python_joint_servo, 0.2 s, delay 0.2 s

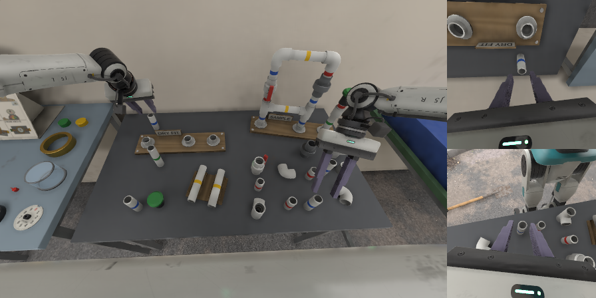R joints 98 57 -124 93 -56 87 -134, 315 -302 111, -58 22 -78, 35 94 0, 42. L joints 96 36 -116 74 -101 54 -125, 664 280 125, 43 7 -90, -16 99 0, 42. Torso joints 362. Base. Head -2 54. Camera 143 -3 571, 58 -2 -81, -4 -100 0
right.servo_j([1.717, 0.990, -2.172, 1.627, -0.977, 1.526, -2.335])
right.gripper.move(0.042)
left.servo_j([1.677, 0.630, -2.017, 1.300, -1.765, 0.937, -2.177])
left.gripper.move(0.042)
torso.move(0.362)
base.move(0.000, 0.000, 0.000)
head.move(-0.039, 0.950)

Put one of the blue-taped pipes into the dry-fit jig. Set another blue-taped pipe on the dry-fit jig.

right.servo_j([1.721, 0.992, -2.172, 1.634, -0.983, 1.522, -2.330])
left.servo_j([1.641, 0.616, -2.024, 1.264, -1.800, 0.889, -2.156])
